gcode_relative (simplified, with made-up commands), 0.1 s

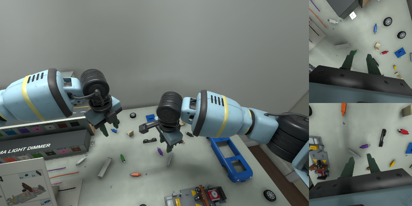R 465 -45 86, 1 0 -100, 88 48 1, 38. L 498 170 142, 1 0 -100, 78 -62 1, 38. Base. Head 0 42. Camera 170 0 574, 74 0 -67, 0 -100 0

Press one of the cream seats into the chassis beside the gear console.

M100 (base) 4.8 13.1 -1.2
